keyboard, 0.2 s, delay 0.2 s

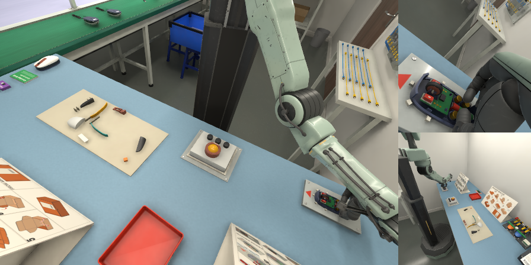R 561 592 212, 13 99 2, 55 -9 83, 4, tips 22 40 128, 24 73 131, 8 52 88, -13 48 78. Base. Camera 621, 9 76 64, 99 -11 0

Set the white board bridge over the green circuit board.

> d1 r8 w1
